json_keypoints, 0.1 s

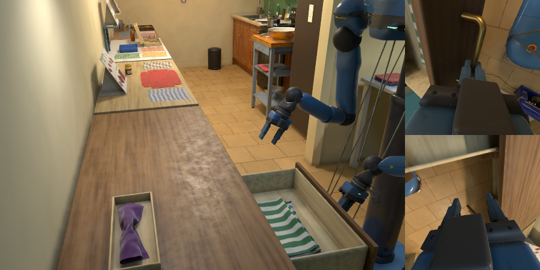R 418 -190 871, 47 0 -88, 88 -1 47, 60. L 253 163 699, 50 0 -87, -87 -1 -50, 12. Base. Camera 973 1110 1540, -17 -89 -42, -98 20 -2
{"right": {"points": [361.2, -190.0, 977.2, 382.6, -190.3, 852.5, 453.2, -190.7, 890.4]}, "left": {"points": [193.2, 163.5, 803.3, 239.2, 163.0, 691.3, 266.7, 163.3, 707.2]}, "base": [0.0, 0.0, 0.000]}

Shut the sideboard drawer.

{"right": {"points": [361.2, -190.1, 977.1, 382.6, -190.3, 852.4, 453.2, -190.7, 890.3]}, "left": {"points": [195.4, 163.5, 804.0, 243.2, 163.0, 693.1, 267.3, 163.2, 707.0]}, "base": [0.0, -0.1, 0.000]}
